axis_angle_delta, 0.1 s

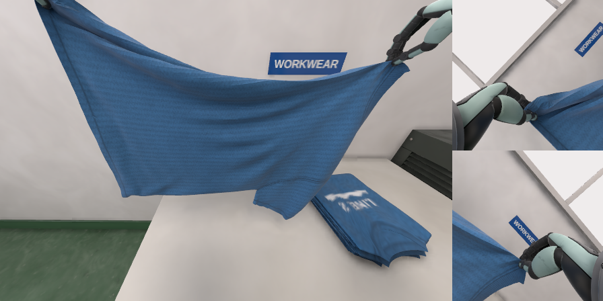R 515 -331 547, 50 0 -87, 87 1 50, 0, tips 15 38 102, 19 47 104, 7 44 104. L 514 294 634, 57 -9 -81, -81 12 -58, 0, tips 13 -34 105, 18 -43 106, 3 -38 105. Base. Head 0 22. Camera 177 0 552, 85 0 -53, 0 -100 0

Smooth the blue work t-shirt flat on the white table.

right position: 0.0 0.0 0.0; thumb: 0.4 3.3 -2.3; index: -0.3 -2.4 -1.4; middle: -0.3 -1.1 -0.7
left position: 0.0 0.0 0.0; thumb: 0.7 -4.4 -3.1; index: -0.4 3.0 -1.9; middle: 0.2 1.5 -1.0
